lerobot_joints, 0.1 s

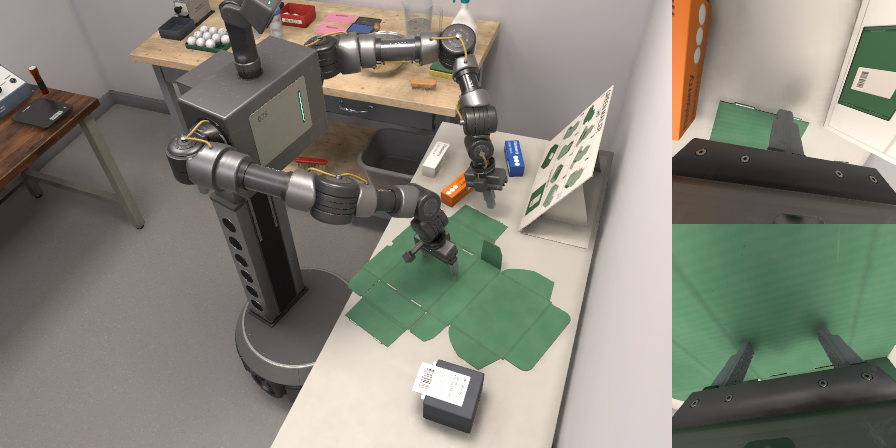R joints 87 -11 -122 59 -47 15 85, 571 80 17, 3 24 -97, -99 13 0, 90. L joints 92 40 -119 92 -54 -11 54, 592 337 43, 26 1 -96, 96 6 26, 0. Torso joints 793. Base. Camera 1085 -848 1292, -48 50 -72, 79 61 -11
{"right_j1.pos": 87.1, "right_j2.pos": -10.8, "right_j3.pos": -122.2, "right_j4.pos": 59.0, "right_j5.pos": -46.5, "right_j6.pos": 14.9, "right_j7.pos": 84.9, "right_grip.pos": 82, "left_j1.pos": 92.2, "left_j2.pos": 40.1, "left_j3.pos": -118.7, "left_j4.pos": 91.7, "left_j5.pos": -53.8, "left_j6.pos": -11.4, "left_j7.pos": 54.3, "left_grip.pos": 0, "t1.pos": 793.4, "forward.pos": 0.0, "left.pos": 0.0, "turn_left.pos": 0.0}

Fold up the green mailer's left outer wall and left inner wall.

{"right_j1.pos": 86.0, "right_j2.pos": -11.3, "right_j3.pos": -122.7, "right_j4.pos": 57.9, "right_j5.pos": -45.9, "right_j6.pos": 14.6, "right_j7.pos": 84.5, "right_grip.pos": 82, "left_j1.pos": 89.3, "left_j2.pos": 40.1, "left_j3.pos": -119.0, "left_j4.pos": 89.3, "left_j5.pos": -51.3, "left_j6.pos": -12.0, "left_j7.pos": 52.0, "left_grip.pos": 0, "t1.pos": 792.8, "forward.pos": 0.0, "left.pos": 0.0, "turn_left.pos": 0.0}
